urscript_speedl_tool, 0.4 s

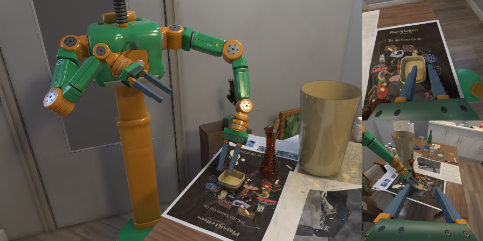R -77 346 907, 80 55 -25, -29 -2 -96, 68. L 112 623 885, -36 76 -54, -83 1 56, 29. Camera 673, -3 44 90, 100 6 0

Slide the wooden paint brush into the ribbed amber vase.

speedl(in_tool([0.000, 0.000, 0.001, 0.00, 0.00, 0.00]), a=5) # right
rq_move(39) # right
speedl(in_tool([0.069, 0.030, -0.130, -0.01, 0.00, 0.00]), a=5) # left
rq_move(145) # left
